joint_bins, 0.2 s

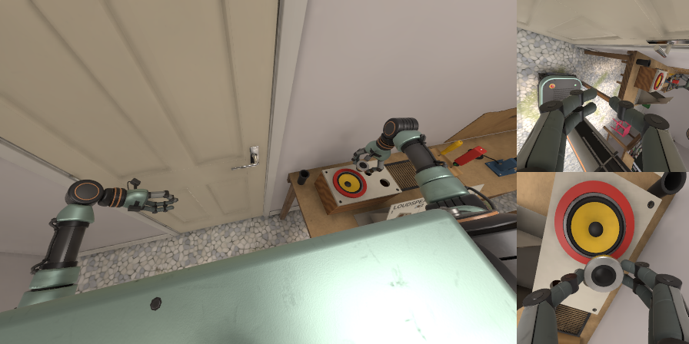R joints 7 51 76 51 -87 -37, 433 -571 1014, 1 0 -100, 90 44 1, 49, tips 0 -33 145, 12 33 147, -12 33 147. L joints -3 38 103 79 -87 109, 415 254 1058, 5 -67 -75, 14 -73 66, 17, tips 0 17 145, 12 -16 147, -12 -17 147. Torso joints 924. Base. Camera 119 -15 1670, 50 -11 -86, -21 -98 0

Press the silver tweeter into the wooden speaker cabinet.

148 124 83 122 139 107 69 128 128 128 128 128 128 128 128 128 128 128 128 128 128 128 33 128 128 128 128 128 128 128 128 128 128 128 128 128
